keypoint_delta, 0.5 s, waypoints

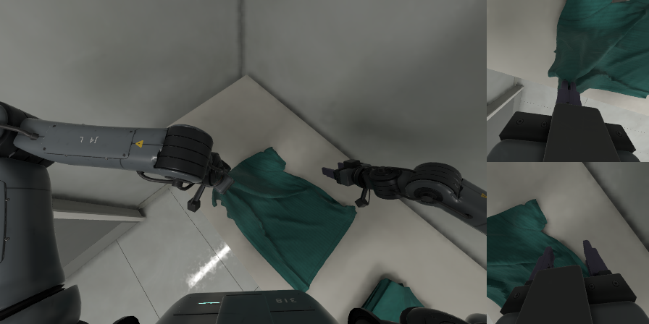R 349 597 204, -14 86 48, 96 -1 29, 59. L -68 525 134, 9 99 11, 77 0 -64, 3. Base. Camera 808, 0 93 36, 100 0 0

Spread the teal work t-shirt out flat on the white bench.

R500536500 L500500500496501503503501497 B500500500
